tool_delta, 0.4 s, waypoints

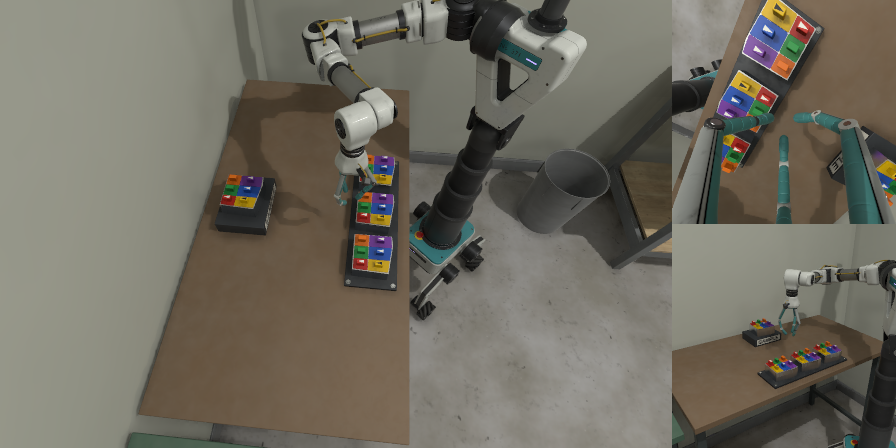R 41 905 621, 0 100 1, -100 0 9, 34, tips 0 -24 199, 21 12 199, -20 11 199. Base. Camera 1946, 0 86 50, 100 0 0

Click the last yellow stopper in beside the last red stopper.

done
